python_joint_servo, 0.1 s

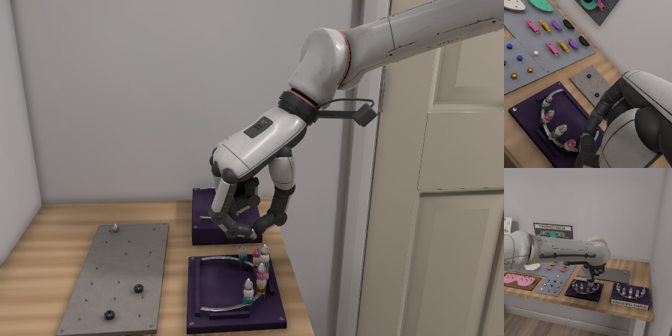R joints 46 -3 115 24 55 -84, 484 -277 71, 2 -1 -100, 100 3 2, 0, tips 24 53 154, 26 79 157, 9 63 89, -15 60 80, -31 59 72. Torso joints 329. Base. Camera 737 351 440, -35 -87 -36, -93 37 1
arm.servo_j([0.806, -0.053, 2.011, 0.413, 0.955, -1.473])
arm.gripper.move(0.000)
arm.move_thumb(0.024, 0.053, 0.154)
arm.move_index(0.026, 0.079, 0.157)
arm.move_middle(0.009, 0.063, 0.089)
arm.move_ring(-0.015, 0.060, 0.080)
arm.move_little(-0.031, 0.059, 0.072)
torso.move(0.329)
base.move(0.000, 0.000, 0.000)

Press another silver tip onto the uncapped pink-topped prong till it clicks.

arm.servo_j([0.810, -0.059, 2.020, 0.398, 0.969, -1.473])
arm.move_thumb(0.025, 0.061, 0.150)
arm.move_index(0.027, 0.072, 0.153)
arm.move_middle(0.009, 0.063, 0.090)
arm.move_little(-0.030, 0.059, 0.072)
